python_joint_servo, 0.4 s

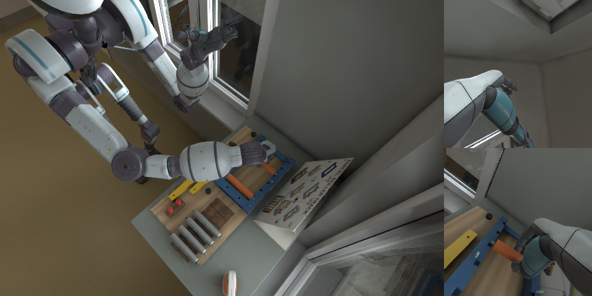R joints 93 5 -58 60 74 -69 -43, 861 175 885, 9 -1 -100, 11 99 0, 21, tips 21 38 153, 29 80 154, 6 80 154. L joints 55 5 -5 139 11 -24 114, 585 127 1449, 18 -66 73, -78 -55 -30, 119, tips 21 14 152, 30 -130 154, 6 -130 154. Torso joints 433. Base. Camera 1028 -362 1937, -29 39 -87, 78 62 2
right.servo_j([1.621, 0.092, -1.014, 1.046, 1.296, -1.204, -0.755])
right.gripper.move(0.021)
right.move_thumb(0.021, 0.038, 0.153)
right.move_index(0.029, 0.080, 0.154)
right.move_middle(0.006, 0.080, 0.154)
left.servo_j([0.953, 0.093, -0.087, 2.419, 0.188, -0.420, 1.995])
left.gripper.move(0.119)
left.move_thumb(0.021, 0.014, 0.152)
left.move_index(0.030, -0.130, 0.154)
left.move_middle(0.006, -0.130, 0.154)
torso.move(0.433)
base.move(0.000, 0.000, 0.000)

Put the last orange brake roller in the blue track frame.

right.servo_j([1.600, 0.089, -1.016, 1.033, 1.291, -1.190, -0.777])
right.gripper.move(0.007)
right.move_thumb(0.023, 0.056, 0.147)
right.move_index(0.030, 0.068, 0.151)
right.move_middle(0.006, 0.074, 0.152)
left.move_thumb(0.021, 0.013, 0.152)
